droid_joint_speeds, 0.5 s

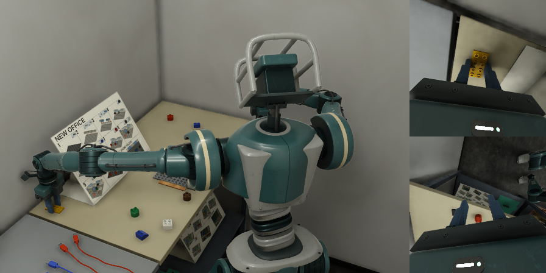R joints 84 30 -88 69 -95 88 -45, 573 -197 105, 0 -1 -100, -100 10 0, 46. L joints 84 74 -118 45 -66 65 -159, 373 693 13, 1 0 -100, 81 -58 0, 31. Torso joints 381. Base. Camera -991 492 1103, 82 -23 -52, -26 -96 1

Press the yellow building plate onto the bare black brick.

[0.02, 0.00, 0.01, 0.00, 0.01, 0.02, 0.00, 0.59, 0.59, 0.75, 0.06, 1.17, -0.77, 0.33, 0.85, 1.00, -0.010, 0.000, 0.000, 0.000]
